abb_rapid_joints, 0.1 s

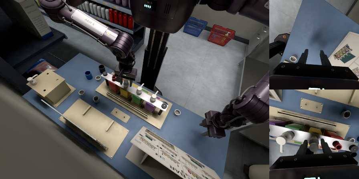R joints 78 25 -105 113 -75 -18 168, 336 -55 138, 0 0 -100, 16 -99 0, 46. L joints 80 73 -112 95 -58 -5 36, 405 418 97, 0 -1 -100, 97 26 0, 41. Torso joints 890. Base. Camera 703 129 719, -51 -18 -84, -39 92 4
T_ROB_R: MoveAbsJ [77.8,25.0,-105.1,112.7,-75.2,-18.2,167.5], vmax, fine, tool0;
T_ROB_R: g_MoveTo 45.7;
T_ROB_L: MoveAbsJ [80.0,72.7,-112.2,94.6,-58.4,-5.2,36.1], vmax, fine, tool0;
T_ROB_L: g_MoveTo 41.1;
Set_torso [890.0];
Set_base [0.0,0.0,0.0];

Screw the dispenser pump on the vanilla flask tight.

T_ROB_R: MoveAbsJ [82.7,24.1,-108.2,114.6,-73.2,-15.0,158.6], vmax, fine, tool0;
T_ROB_L: MoveAbsJ [79.9,72.6,-112.2,94.5,-58.2,-5.2,36.1], vmax, fine, tool0;
Set_torso [891.0];
